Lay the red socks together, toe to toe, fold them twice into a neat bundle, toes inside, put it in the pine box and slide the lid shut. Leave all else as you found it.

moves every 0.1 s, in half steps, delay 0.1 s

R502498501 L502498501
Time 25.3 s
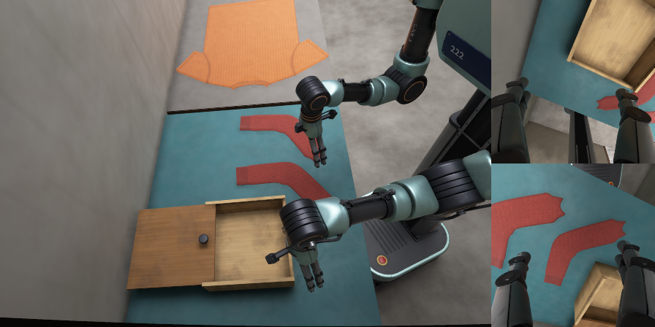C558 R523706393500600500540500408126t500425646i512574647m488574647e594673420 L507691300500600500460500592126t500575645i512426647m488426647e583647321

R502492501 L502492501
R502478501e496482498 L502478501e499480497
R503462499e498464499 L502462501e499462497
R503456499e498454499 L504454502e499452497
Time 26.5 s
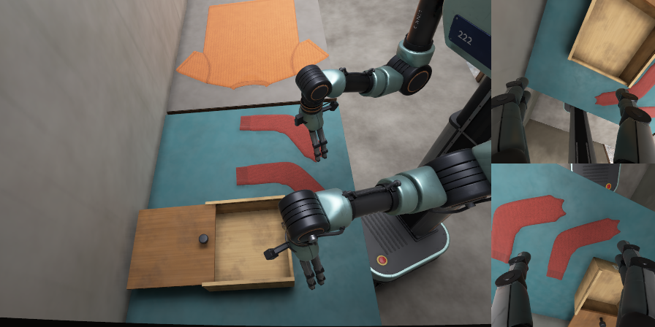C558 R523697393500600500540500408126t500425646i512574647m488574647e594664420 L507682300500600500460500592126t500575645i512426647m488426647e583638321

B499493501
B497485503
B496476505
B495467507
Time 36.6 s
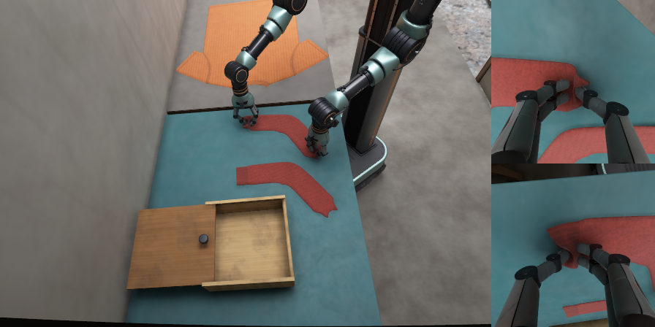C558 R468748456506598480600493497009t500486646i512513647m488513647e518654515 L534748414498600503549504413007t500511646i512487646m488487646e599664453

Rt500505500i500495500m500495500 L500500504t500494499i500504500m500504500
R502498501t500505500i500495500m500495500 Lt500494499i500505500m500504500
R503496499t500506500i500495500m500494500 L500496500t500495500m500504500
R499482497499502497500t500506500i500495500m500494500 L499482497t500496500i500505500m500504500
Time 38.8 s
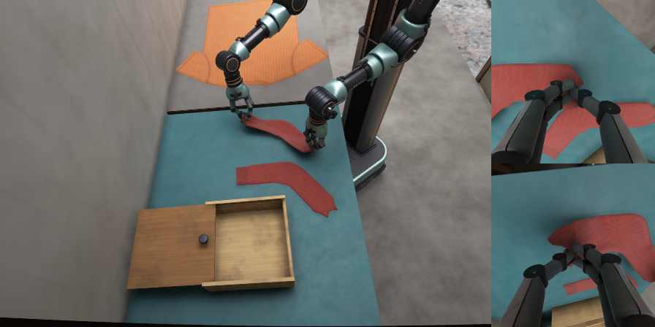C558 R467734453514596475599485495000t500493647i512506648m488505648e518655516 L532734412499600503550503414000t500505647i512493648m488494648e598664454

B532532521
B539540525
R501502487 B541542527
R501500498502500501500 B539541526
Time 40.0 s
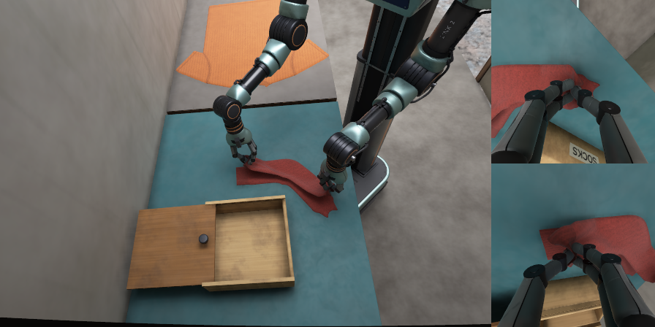C558 R470733401516596477599485507000t500493647i512506648m488505648e513655469 L539734368498600502561503421000t500505647i512493648m488494648e600664418

hold
hold
hold
hold
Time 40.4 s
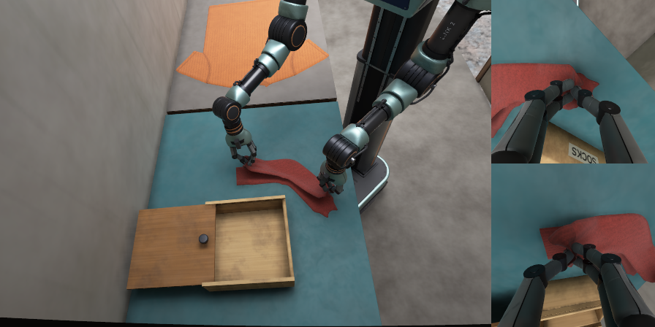C558 R470734399516596478599485507000t500493647i512506648m488505648e512655469 L539734367499600503561503421000t500505647i512493648m488494648e600664417

hold
hold
hold
hold
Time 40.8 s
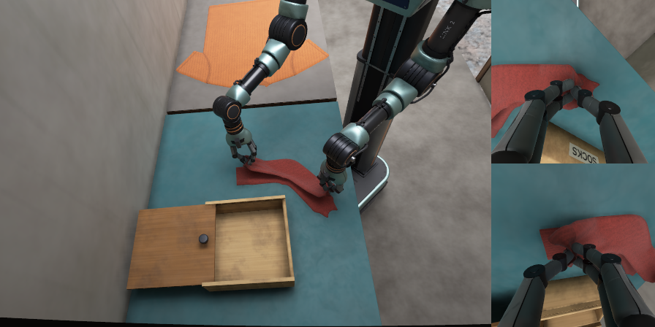C558 R470734400516596478599485507000t500493647i512506648m488505648e513655469 L539734368499600503561503421000t500505647i512493648m488494648e600664417

R497510492497500503500 L495510491
R492520483493500506500 L490522483498502499500
R488528477492500508500 L487530475496502498500
R486530477492500508500 L487532475496502498500
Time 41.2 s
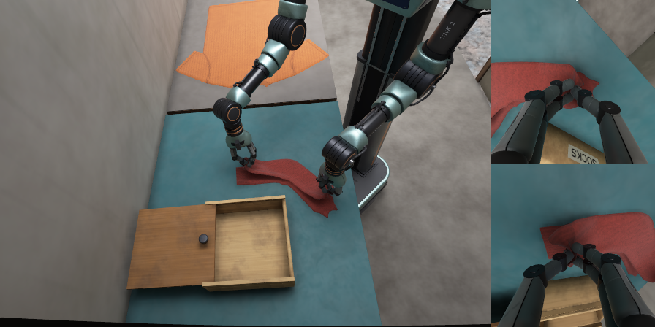C558 R469736398515596476599487508000t500493647i512506648m488505648e511654468 L538736366499600502560503420000t500505647i512493648m488494648e599664415

R486528477491500507500 L486528477
R488522482492500508500 L487524479498502499500
R495512491495500507500 L494514489
hold
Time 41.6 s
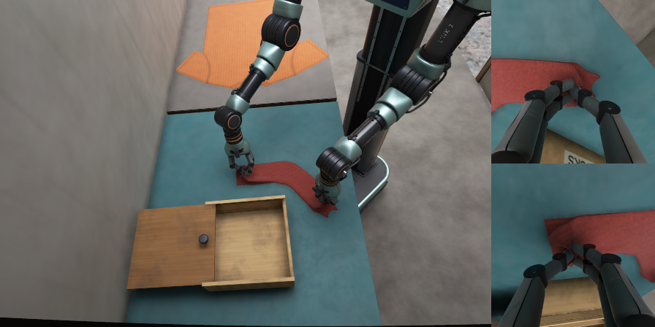C558 R465742393510595470599492508000t500493647i512506648m488505648e507650464 L535743360500600501559501420000t500505647i512493648m488494648e594663409

R504498502
hold
hold
hold
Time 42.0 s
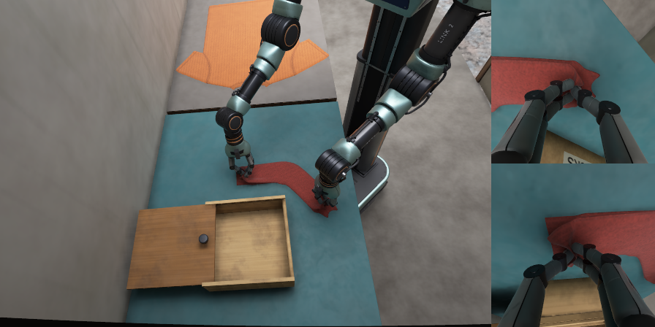C558 R465743392509595469599494508000t500493647i512506648m488505648e507650464 L535744360500600500559500419000t500505647i512493648m488494648e594663408

hold
hold
R497496503i500494497m500493497 L503498497
R493496501t500502497i500501498m500500498 L507496494t500499497i500501498m500499498
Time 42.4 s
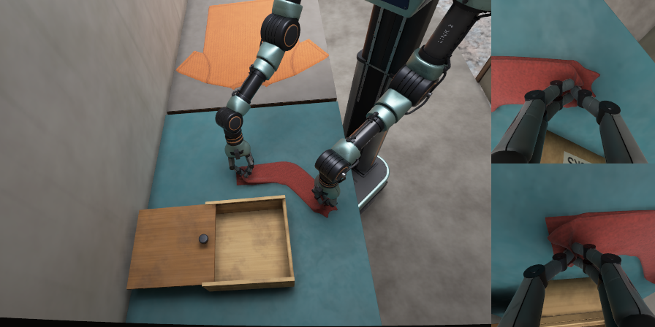C558 R465743392509595470599494508000t500493647i512506648m488505648e507650464 L535744360500600500559500419000t500505647i512493648m488494648e594663408

R489496500t500488499i500513499m500514499 L508496491t500514499i500488499m500487499
R489494500t500479499i500520499m500522499 L508494492t500523499i500481499m500480499
R491494501t500479500i500520500m500521500 L508494492t500523500i500479500m500480500
R495490502 L507490494
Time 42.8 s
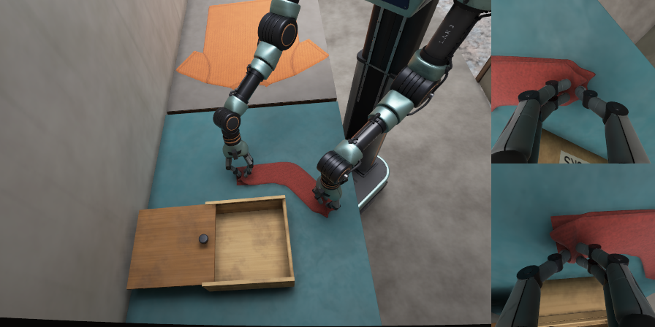C558 R463742392509595470599494508016t500483646i512516647m488516647e504648463 L536743358500600500559500419015t500516646i512485647m488484647e595663407

R497470503498500499500 L507472499i500493500
R501450507 L510452502
R503436528504500502500 L528442506498494499500
R507434551508498501500 L551444509499490497500
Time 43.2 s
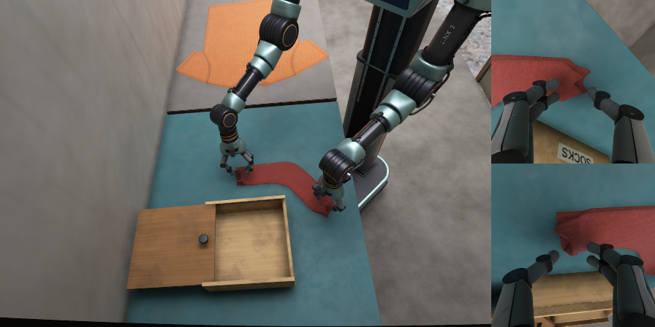C558 R462737392509595469599493508041t500470646i512528647m488529647e507651465 L537738357500600500559500419042t500530646i512471647m488472647e597663408

R507442564510498502500 L578452512500484496500
R506460568512500503500 L606470517500478496500
R505474570514500504500 L629482518499474493500
R504478571512500503500 L636486519499474493500
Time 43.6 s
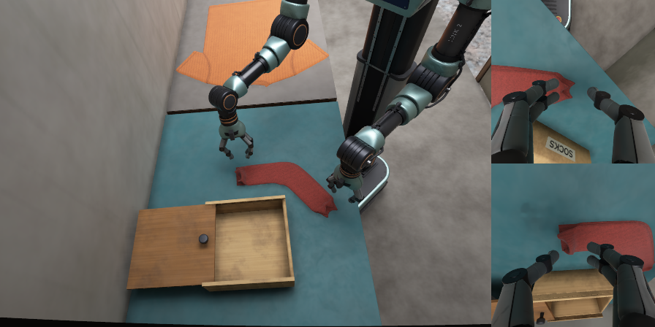C558 R463726404507597475600495508042t500470646i512529647m488529647e515657474 L552728359502600500568498426042t500530646i512471647m488471647e610665412

R504480571512500503500 L636486519501474494500
R504480571512500503500 L634488518501474494500
R505480570514498504500 L634486518501474494500
R505480570514498504500 L634486518500474496500
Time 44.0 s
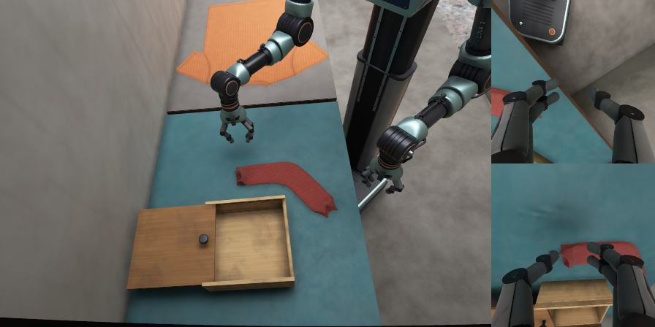C558 R464722419505598483600496508042t500470646i512529647m488529647e519661482 L580726363507600500580494440042t500530646i512471647m488471647e638660412

R505480570512500503500 L636486519498472495500
R504480571512500503500 L636486519499472493500
R504480567512500503500 L627486518501474494500
R503482560512500503500 L613488516500478496500
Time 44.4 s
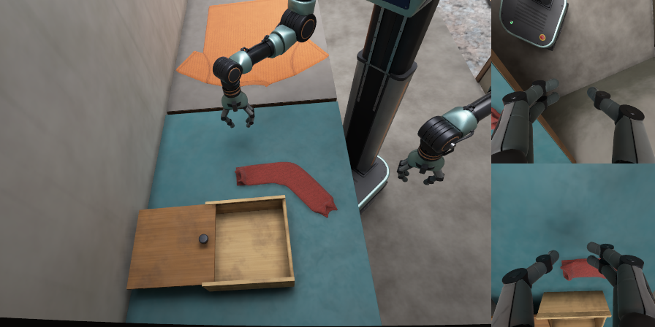C558 R465718433502600492600498508042t500470646i512529647m488529647e522663491 L608723366511599500590490457042t500530646i512471647m488471647e669640401

R501486553510500502500 L598488514500480496500
R500490541507500503500 L576490511500484496500
R498492530 L551492509501488498500
R499496517502500501500 L526496505
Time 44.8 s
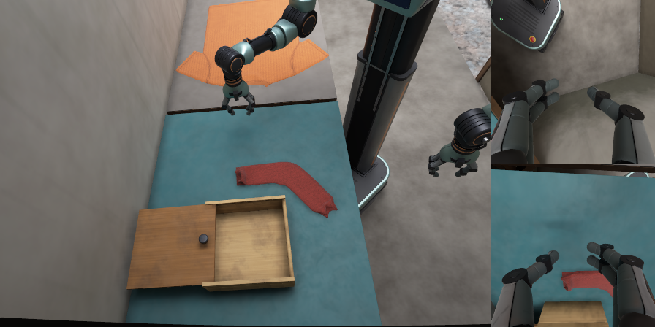C558 R465715444500600499600500508042t500470646i512529647m488529647e524664497 L629721369514599502595487470042t500530646i512471647m488471647e680612381

R501498507
R501498503 L501498503
hold
hold
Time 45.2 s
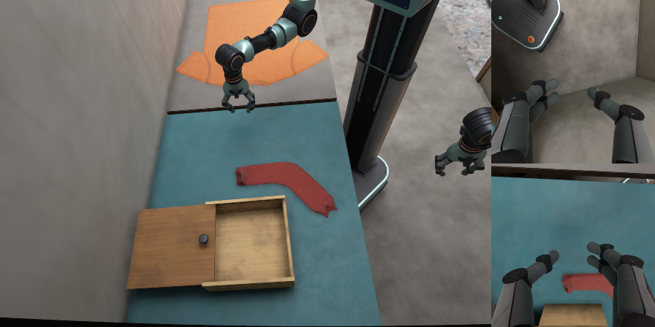C558 R465714446500600500600500508042t500470646i512529647m488529647e524664499 L632721369514599503595488473042t500530646i512471647m488471647e679606375

hold
R498500504
R497500503
hold
hold
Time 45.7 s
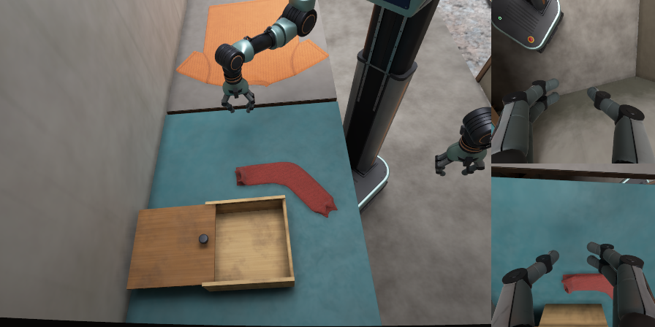C558 R465714446500600500600500508042t500470646i512529647m488529647e524664499 L632721369514599503595487473042t500530646i512471647m488471647e679606375

hold
B500500499
B502500491
B506499479
L498498504 B510498466
B513497453
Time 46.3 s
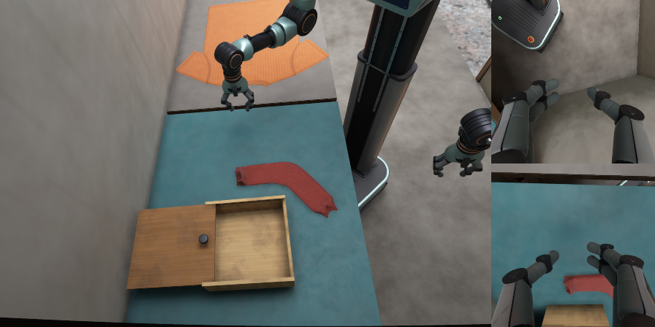C558 R464714449500600500600500506042t500470646i512529647m488529647e524664500 L629721368513599502595488470042t500530646i512471647m488471647e676606372

B515496442
B518495433
B520495426
B520495423
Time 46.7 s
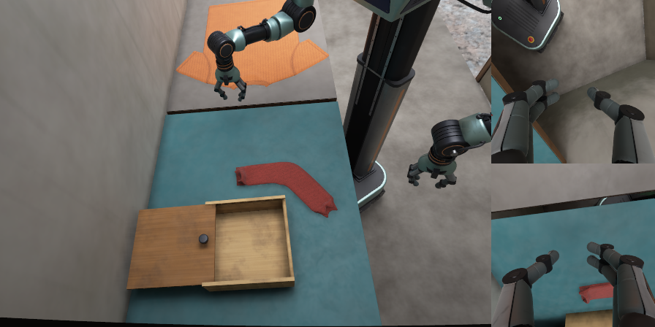C558 R456714466500600500599500490042t500470646i512529647m488529647e524664507 L606721359514599500589488456042t500530646i512471647m488471647e654606356

B520495421
B521494419
B520494423
B519495429
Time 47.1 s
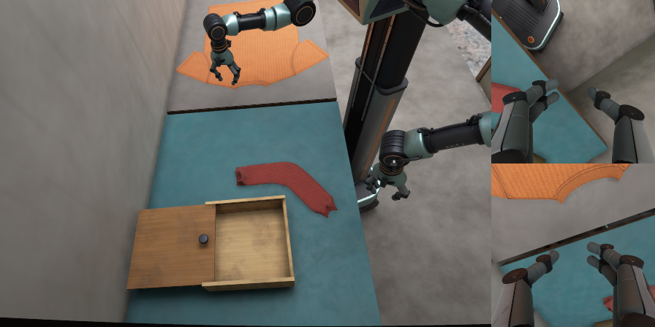C558 R451714491500600500595500468042t500470646i512529647m488529647e526664516 L573721354514599497577488437042t500530646i512471647m488471647e619606340

B516496439
B514497448
B511497459
B507499472
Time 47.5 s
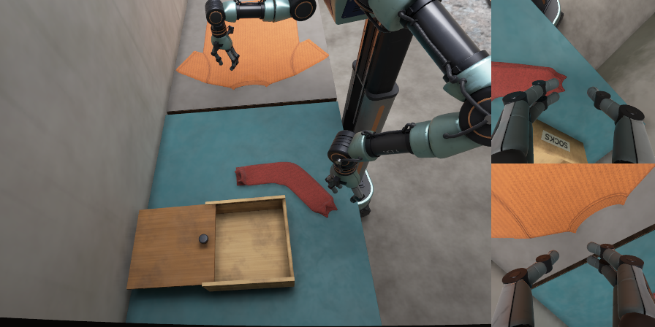C558 R450715512500600500587500451042t500470646i512529647m488529647e529664523 L545721355513599494564487424042t500530646i512471647m488471647e588606333

B503499486
hold
hold
L502498501
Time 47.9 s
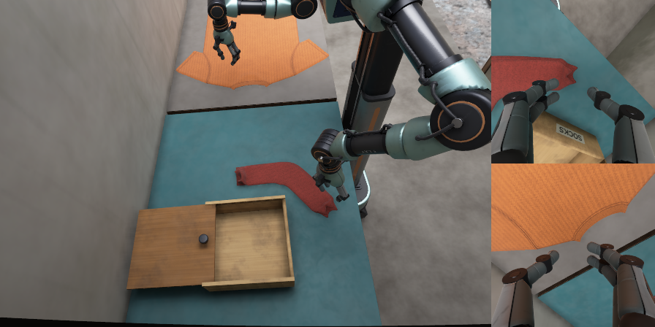C558 R451714519500600500584500446042t500470646i512529647m488529647e530664525 L538721357513599494559487421042t500530646i512471647m488471647e579606332

hold
hold
hold
hold
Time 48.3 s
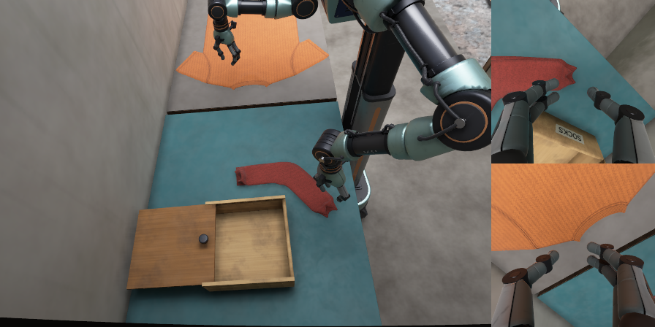C558 R451714518500600500584500447042t500470646i512529647m488529647e530664525 L538721356513599494560487421042t500530646i512471647m488471647e579606333

hold
L503520499502500505500
L501544498504500511500
L502572496506500516500
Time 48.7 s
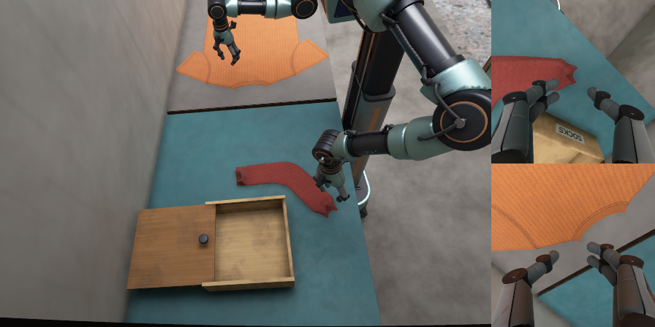C558 R451714518500600500585500447042t500470646i512529647m488529647e530664525 L538722356511599494560489421042t500530646i512471647m488471647e581608334

L503588499509502519500
L504586500510502517500
L502574501510500513500
L501556498509500508500
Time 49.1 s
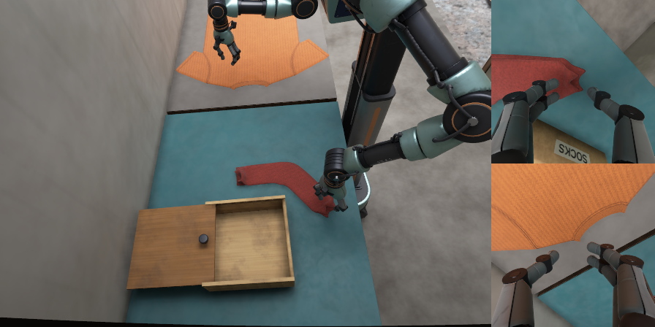C558 R451714518500600500584500447042t500470646i512529647m488529647e530664525 L538739356500600501560501420042t500530646i512471647m488471647e593624349

L500540500507500505500
L500520500503500503500
hold
hold
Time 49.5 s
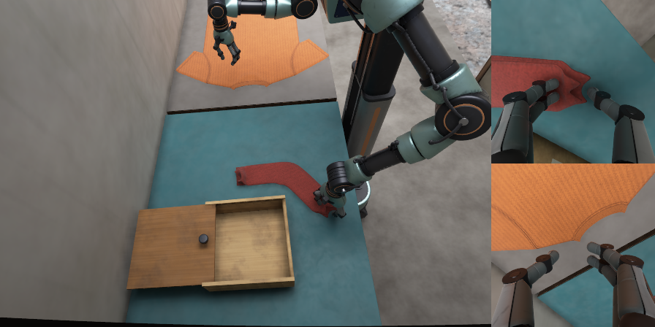C558 R451714518500600500584500447042t500470646i512529647m488529647e530664525 L537748356496600506560507420042t500530646i512471647m488472646e593631355

Lm500499500
Lt500496500i500505500m500504500
L500500504502500501500t500495500
L497500507504500502500t500495500i500506500m500505500
L496500509t500495500i500506500m500505500
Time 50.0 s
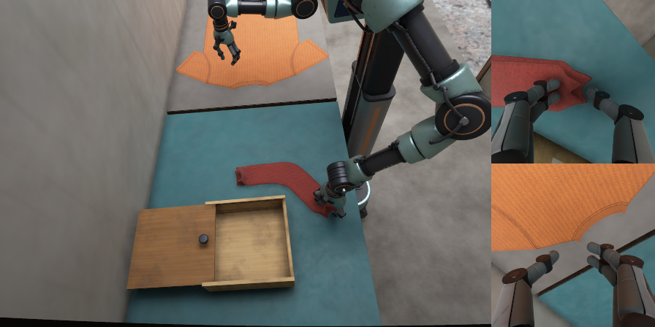C558 R451714518500600500584500447042t500470646i512529647m488529647e530664525 L537748356495600506559507420037t500528646i512474647m488474646e594631356

L497500507503498503500t500495500i500506500m500504500
L497500507t500495500i500506500m500504500
L499500506504500502500t500495500i500506500m500504500
L497500507506500502500t500495500i500506499m500504500
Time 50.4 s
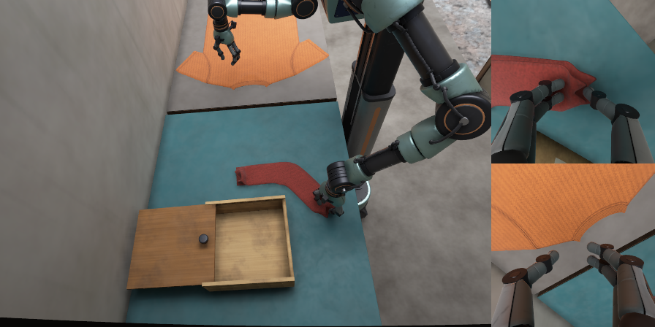C558 R451714518500600500584500447042t500470646i512529647m488529647e530664525 L536748357494600507560510420026t500523645i512480647m488479646e594631356

L498500506505500504500t500495500i500506500m500504501
L498500506505500504500t500495500i500505500m500504501
L498500506505500504500t500495500i500505500m500504500
L497500507t500496500i500506500m500505500
